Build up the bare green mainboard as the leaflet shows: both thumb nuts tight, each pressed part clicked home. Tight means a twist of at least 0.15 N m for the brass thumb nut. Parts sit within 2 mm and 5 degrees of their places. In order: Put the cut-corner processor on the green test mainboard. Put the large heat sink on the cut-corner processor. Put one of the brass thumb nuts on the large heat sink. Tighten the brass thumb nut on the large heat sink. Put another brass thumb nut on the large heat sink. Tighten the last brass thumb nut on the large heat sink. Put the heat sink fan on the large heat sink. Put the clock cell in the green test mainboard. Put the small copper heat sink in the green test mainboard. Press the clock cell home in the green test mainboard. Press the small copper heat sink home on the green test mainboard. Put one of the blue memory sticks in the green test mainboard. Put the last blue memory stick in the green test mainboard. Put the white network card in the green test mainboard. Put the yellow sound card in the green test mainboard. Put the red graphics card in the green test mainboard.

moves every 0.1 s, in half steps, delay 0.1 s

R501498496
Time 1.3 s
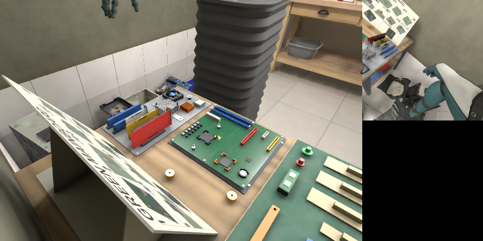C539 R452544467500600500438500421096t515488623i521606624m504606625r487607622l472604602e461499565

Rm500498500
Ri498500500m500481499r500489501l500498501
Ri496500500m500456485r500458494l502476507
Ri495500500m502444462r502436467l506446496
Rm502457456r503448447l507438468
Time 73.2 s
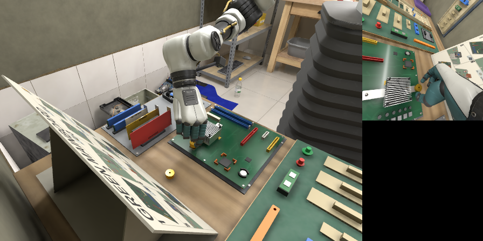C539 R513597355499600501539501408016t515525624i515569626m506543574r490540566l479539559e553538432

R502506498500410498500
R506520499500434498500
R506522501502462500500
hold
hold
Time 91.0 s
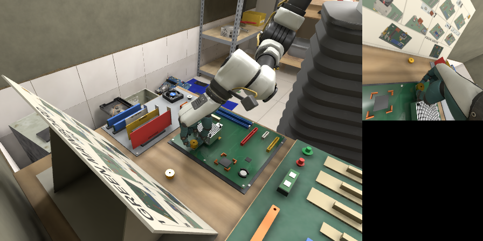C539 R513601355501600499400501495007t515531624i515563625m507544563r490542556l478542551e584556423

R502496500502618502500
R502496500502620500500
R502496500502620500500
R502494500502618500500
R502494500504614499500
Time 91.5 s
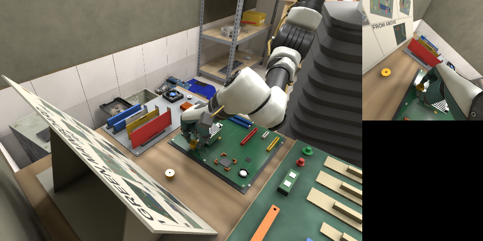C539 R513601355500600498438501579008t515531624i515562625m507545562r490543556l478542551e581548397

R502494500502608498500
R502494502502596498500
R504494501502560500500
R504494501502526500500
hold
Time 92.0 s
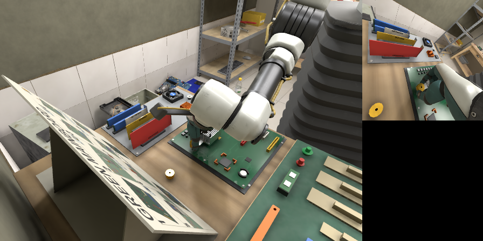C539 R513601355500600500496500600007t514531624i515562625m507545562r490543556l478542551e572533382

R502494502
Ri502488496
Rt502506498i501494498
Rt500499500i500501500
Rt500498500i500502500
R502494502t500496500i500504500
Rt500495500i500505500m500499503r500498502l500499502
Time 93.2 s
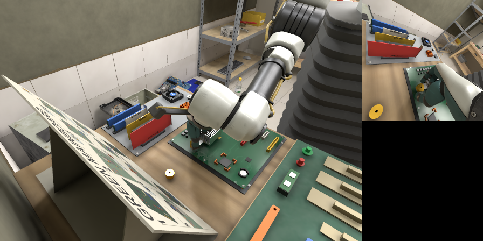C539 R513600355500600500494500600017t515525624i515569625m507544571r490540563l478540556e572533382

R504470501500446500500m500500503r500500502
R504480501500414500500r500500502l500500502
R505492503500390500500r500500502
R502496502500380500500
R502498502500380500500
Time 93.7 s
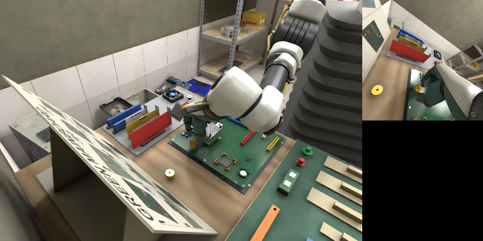C539 R513597355501600500440501580017t515525624i515569625m507544574r490540566l478540559e581548399

R502498502500380502500l501499501
R502496502498380502500
R502496502498380500500
R502496500500380500500
R502498500500382500500
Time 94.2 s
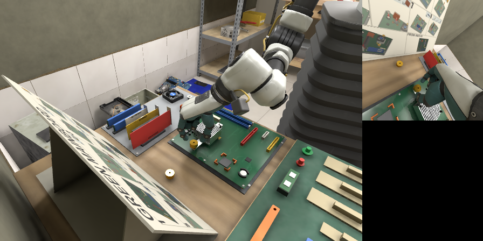C539 R513597355501600501400501495017t515525624i515569625m507544574r490540566l479539560e582556425

R502498500500380500500
R502498500498380498500
R502496500498384498500
R502496500498394498500
R500496500500402498500
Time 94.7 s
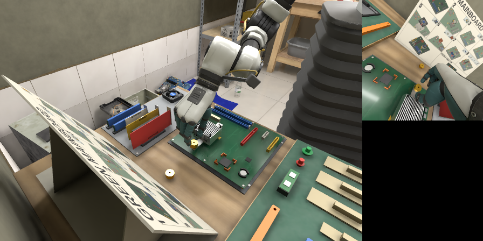C539 R513597355499600501447501415017t515525624i515569625m507544574r490540566l479539560e567547444

R500498498500404498500
R500496498500406498500
R500496498500404498500
R500496500500402498500
R500496500500398498500
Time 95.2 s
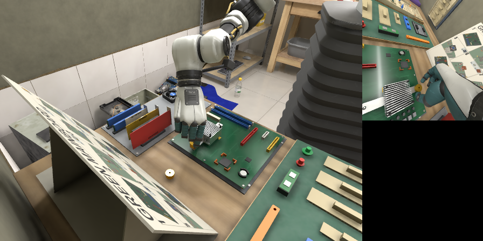C539 R513597355498600501522501402017t515525624i515569625m507544574r490540566l479539560e555539437

R500496500500394498500
R502498498500396498500
R504510497500414498500
R506522499502440498500
R506518501502468500500
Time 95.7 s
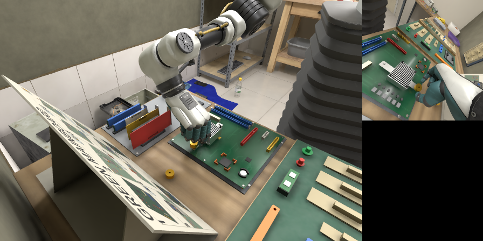C539 R513600354500600499586500449017t515525624i515569625m507544574r490540566l479539560e552533410

R504506501
hold
hold
Rt500501500i500499500
R504496501t500504500i500495500
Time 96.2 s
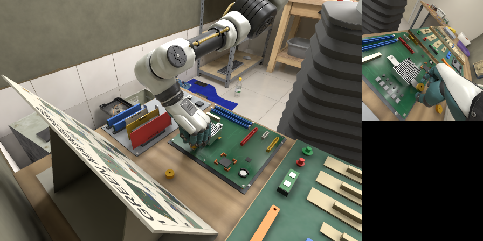C539 R513601355500600500589500454017t515525624i515569625m507544574r490540566l479539560e552532406

R504496501500502500500
R504496501500504500500t500504500i500495500
R502496502500504500500t500504500i500495500
R502496502500506500500t500504500i500495500
R502496502500512500500t500499500i500498500
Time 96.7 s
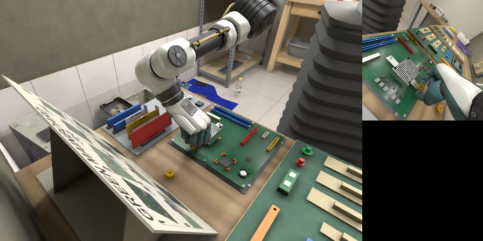C539 R513601354500600500588500452010t515529624i515564626m507544574r490540566l479539560e552532407

R502496502500530502500t500508498i501490497m500500499r500500498l500500499
R503496504500552502500t501517494i503482493m500500497r500500497l500500497
R501496504500578502500t502524491i504477490l501500497
R501496504500596500500t503522492m500500497r500500497
R503494504498602500500t504522492i505476490m500500497r500500497l501501497
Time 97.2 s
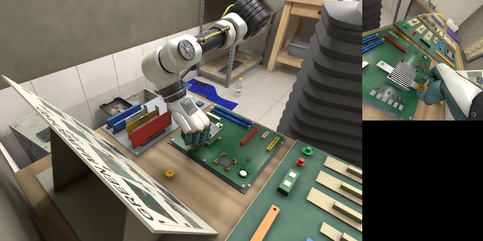C539 R513601354499600501557502418006t514532623i515562625m507544571r490540563l479539557e554538426

R502494502498602500500m500500497
R504494501498598500500m500500497r500500497
R508494501498598500500t510519493i490479490m500500497r500500497l500500498
R508492501498596500500t515518494i490480490m500500497l500500498
R506492499498596502500t518518493i491478489m500500497r500501497l500500498
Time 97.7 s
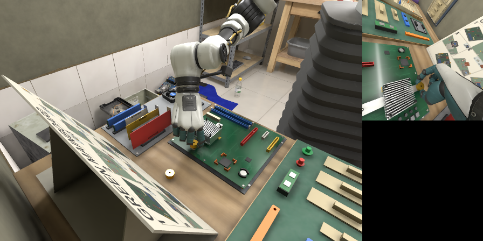C539 R513601355501600501488501401000t506536622i527558625m507544567r490540559l479540553e562544443

R500494500500600502500t519520492i497477489m500500497l500501498
R500496502500604502500t512522492i503477491m500501498
R502496502500612500500t505521492m500501498r499501499
R504496499500618502500t499520492l500501499
R504496499502622502500
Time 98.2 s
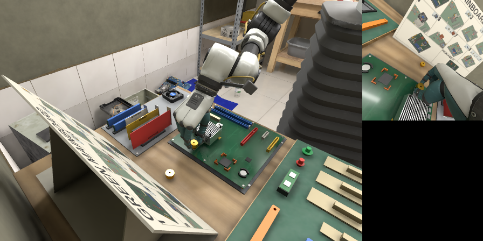C539 R513601355501600499413501451006t522533624i515562625m507545563r490541557l479541551e578554435

R504496499502624502500r500502499
R502496500502622500500
R502496500502618500500
R502496500502606500500
R504496501502594500500
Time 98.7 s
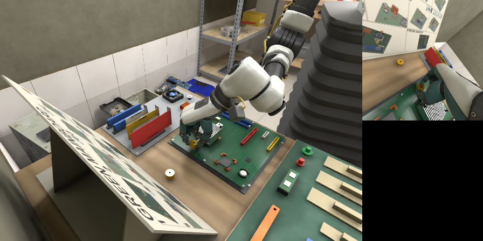C539 R513601354501600499410501543007t515531624i515562625m507545562r490543556l478542550e584554409

R504496501502582500500
R505496503502576500500t507523492i504477491
R504496501502572500500
R504496501500566500500
R504496501500560500500
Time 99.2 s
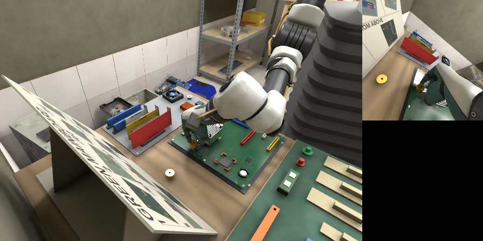C539 R513601354500600500447500585008t512531624i515562625m507545562r490543556l478542550e579545393

R504496501500554500500t511524492
R502494500500550500500
R498494498498544500500
R496496499498538500500
R496496499498530500500
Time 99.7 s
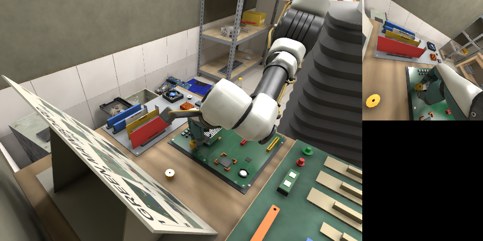C539 R514601355500600500488500599007t512532624i515561625m507545562r490543556l478542550e573535384

R496496501498518500500t512523491i504478491
hold
R498496500
hold
Rt508520493i503482493
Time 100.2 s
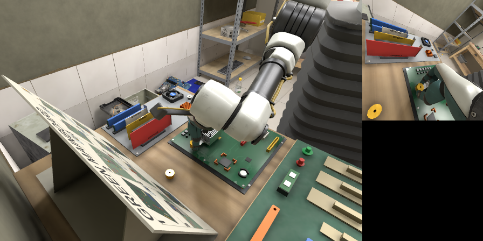C539 R513601355501600500496500600008t515531624i516561625m507545562r490543556l478542550e572533382

Rt503509498i501492498
R498494500t500499500i500501500
Rt500497500i500503500
Rt501495500i500504500
Rt501494500i500506500m500499504r500499504l500499503
Rt500496500m500499506
Rt500499500m499500507r500498507l501498506
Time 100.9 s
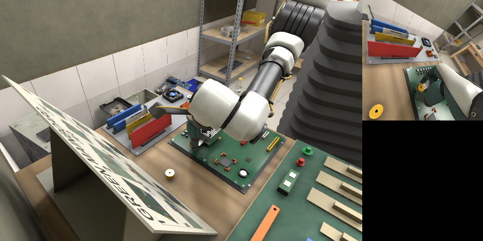C539 R513601355500600500496500600017t515524624i515568626m507544566r490542559l478541553e572533382

Rm499500506l500499503
Rm500500506r500500503
Rm500499504r500500502l500500502
R504498501500488500500m500500502r500500502
R504498501500472500500m500500501r500499503
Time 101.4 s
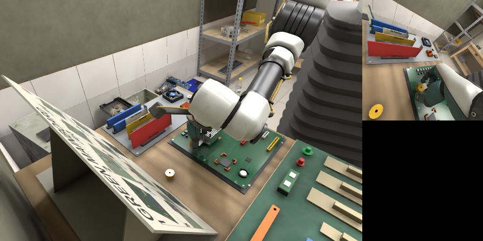C539 R513601354500600500491501600017t515525624i516570626m506543573r490541565l478540557e572533382

R504498501500442500500m500500501l500500502
R502496502500416500500
R502496502500398500500
R502496502500394502500l501500501
R502496502500394502500
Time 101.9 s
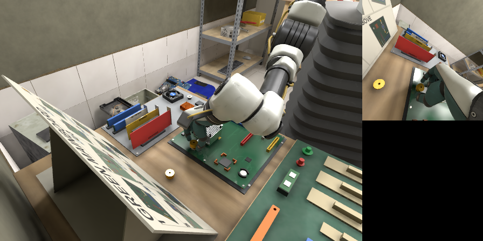C539 R513601355501600500434501575017t515525624i516570626m506543574r490540566l478540559e581548398

R504498501500394500500
R502496502500392500500
R502498500498394500500
R502496500498422500500
hold
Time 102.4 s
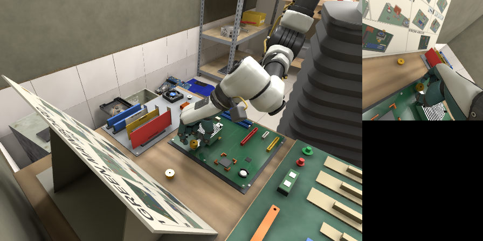C539 R513601355501600500400501500017t515525624i516570626m506543574r490540566l479540560e584556420

R502496500500490500500
hold
hold
Rt500504500i500494500
R500498500
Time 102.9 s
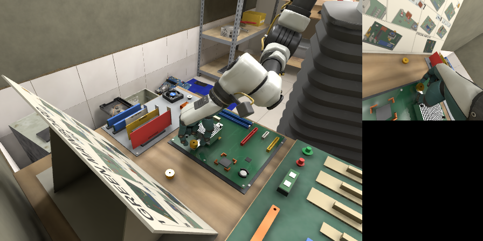C539 R513601355501600500400501498014t515526624i516567626m506543574r490540566l479540560e584556422

Rt500504500i500494500
Rt500504500i500494499
Ri500494499
R502498500500504502500t500499500i500498499
R502498500500516502500t500508498i501490497m500500499r500500499l500500499
R504498499500528500500t502517495i503482494m500500497r500500497l500500497
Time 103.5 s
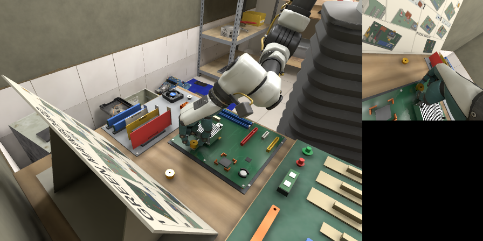C539 R513601355500600500400500502009t515529624i515562625m506543574r490540566l479540559e584556420

R504496499500536500500t502524492i504476491
R504496499500538500500t504523492m500500497r500500497
R504496501500540500500t505523492m500500497r500500497l501501498
R504496501500538500500t507523492m500500497r500500497l501501498
R505496503500526500500m500500497r500500497l501501498
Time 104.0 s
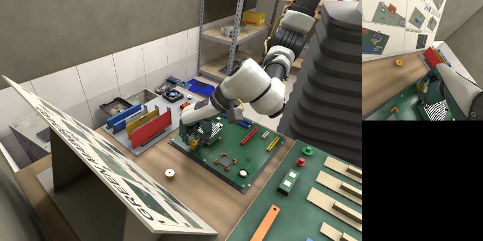C539 R513601354500600500405500531007t510531624i515561625m507544569r490540562l479540555e585555412

Rt509523492m500500497r500500497l500500498
hold
Rm500500497r500501497l500500498
hold
Rt508529488i506471487m500500497l500501498
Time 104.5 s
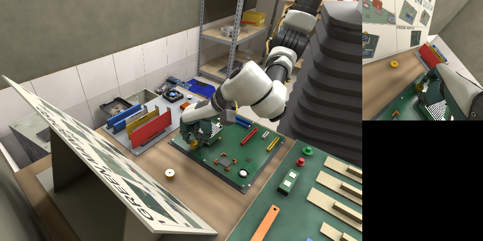C539 R513601355500600500407500536006t513532624i515561625m507544564r490541557l479541552e585554411

Rt508531486i506469485m500501498r499501499
Rt509532486i507468484
Rm500501499r499501499
R501496496500508500500
R501496494500520500500
R501496494500532500500t509532486r500502499
R501496494498538500500
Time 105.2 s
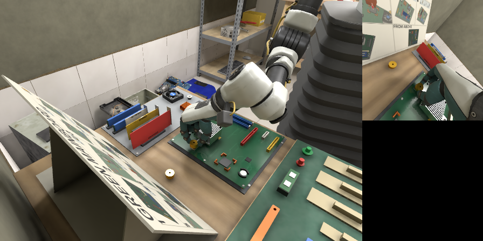C539 R513601355500600501411500546006t512532623i516560625m507545563r490542556l478542551e584553408

R501496494498538500500
R501496494500538500500
R501494494500532500500t513532486i506469485
hold
Rt516531486
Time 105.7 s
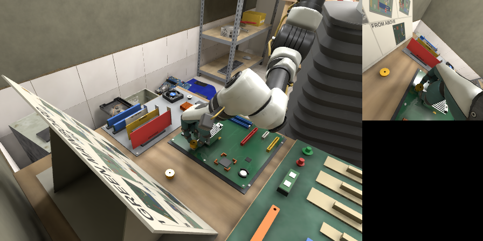C539 R513601355500600501426499568004t508533623i516560625m507545563r490543556l478542551e582550401

hold
Rt517531486
Rt514524491i504476490
Rt505508498i501491497
Rt500499500i501501500
Rt500497500i501503500
R501496496t501495500i500504500
Rt505492501i499507500m500499505r500498504l500499502
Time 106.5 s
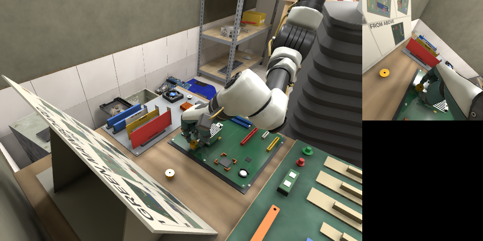C539 R513601354500600500426500568010t508530623i516564626m507545563r490543556l478542551e582550400

Rt506493501i499507499m500499506r500499503l501498505
Rt505496501i499504500m500500506r500498507l500499504
Rt504499501m499500506r500499504
Ri500499500m499500505l500500502
Rm500500502r500500502
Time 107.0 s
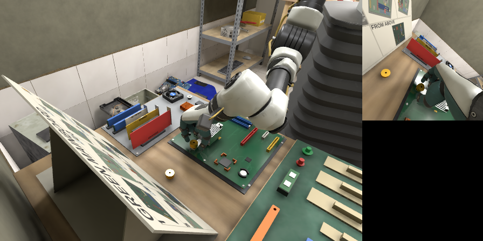C539 R513601354500600500426500568019t514524624i515570626m506544571r490541562l478540556e582550400

Rm500500502r500500502
Rm500500502r500500502l500500502
Rr500500502
hold
Rl501500501
R502488502t500499500i500501500r500499501
R502470502
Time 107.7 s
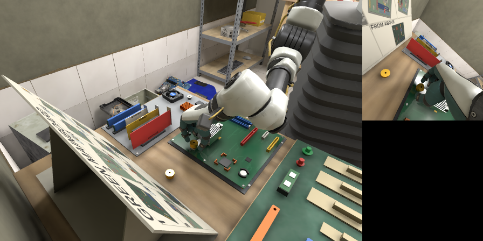C539 R513601355500600500426500568018t515524625i515570625m506544574r490541566l479540559e582550400

R497460494500492500500l500499501
R489462483500480500500
R482474474500468500500
R477482469500460500500
R477490467500458500500
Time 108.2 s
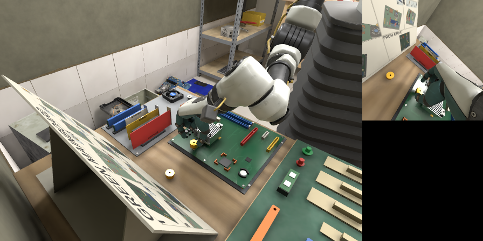C539 R510594351500600500416500554019t515523625i515571625m506544574r490540566l478539560e581549401

R477494465498456500500
R477498465498456500500
R475500465498456502500
R475502465500456502500
R477504465500458500500
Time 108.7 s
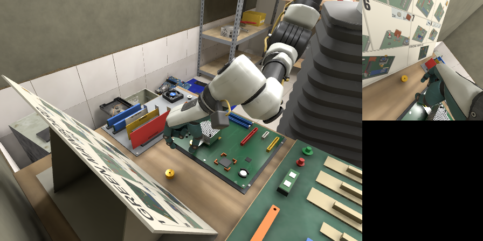C539 R503595341500600501401500517019t515523625i515571625m506544574r490540566l478539560e578548400

R479506467498460500500
R479508471498462500500
R482512476498466502500
R485512480500474502500
R492514485498480500500
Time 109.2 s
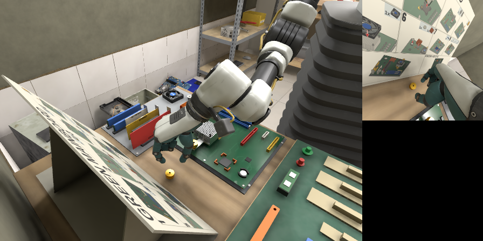C539 R498598335500600501401500490019t515523625i515571625m506544574r490540566l478539560e575546399

R495514491498486500500
R499514496
hold
R502498500500500500500
hold
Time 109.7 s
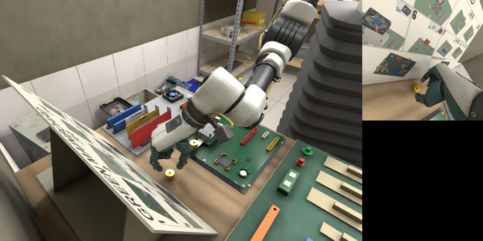C539 R497601334500600500401500485019t515523625i515571625m506544574r490540566l478539560e575546399

R502496502
hold
R502502500
R504508499500498500500
R504514499
R504518501
R502518502
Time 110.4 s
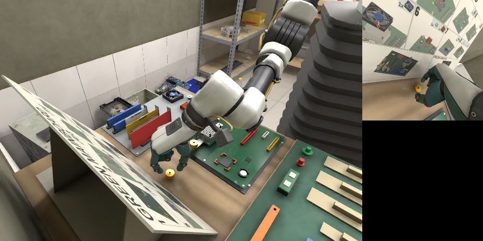C539 R497604334500600500401500484019t515523625i515571625m506544574r490540566l478539560e575545398

R502516500
R502510500
R502506500
R502502502
hold
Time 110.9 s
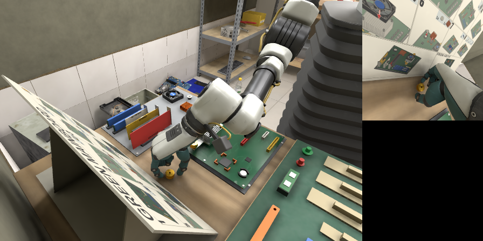C539 R497607333500600500401500484019t515523625i515571625m506544574r490540566l478539560e575545397

hold
hold
Rt500506500i499496500
hold
Rt500506500i500496500
Rt500506500i500495500
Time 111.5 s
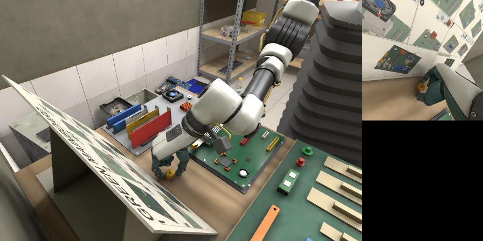C539 R497607333500600500401500484012t515528625i515567625m506544574r490540566l478539560e575545397

Rt500505500i500495500
Rt500506499i500495500
Rt500503499i500498500
Rt501509497i501493498m500500499r500500499l501500499
Rt501514495i502486495m500500497r500500497l501500497
